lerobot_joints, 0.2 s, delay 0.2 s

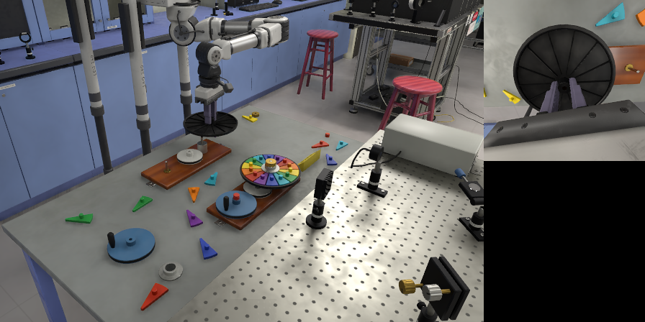R joints -20 94 91 129 -93 -87 -107, 506 -261 139, 0 1 -100, -3 -100 -1, 21. Torso joints 635. Base. Camera 1123 -1282 693, -37 77 -52, 89 45 2
{"j1.pos": -19.9, "j2.pos": 94.1, "j3.pos": 90.7, "j4.pos": 129.0, "j5.pos": -92.9, "j6.pos": -87.2, "j7.pos": -107.3, "grip.pos": 19, "t1.pos": 634.7, "forward.pos": 0.0, "left.pos": 0.0, "turn_left.pos": 0.0}

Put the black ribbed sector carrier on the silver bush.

{"j1.pos": -14.0, "j2.pos": 92.9, "j3.pos": 92.3, "j4.pos": 127.3, "j5.pos": -91.0, "j6.pos": -86.5, "j7.pos": -111.4, "grip.pos": 17, "t1.pos": 634.9, "forward.pos": 0.0, "left.pos": -0.2, "turn_left.pos": 0.0}
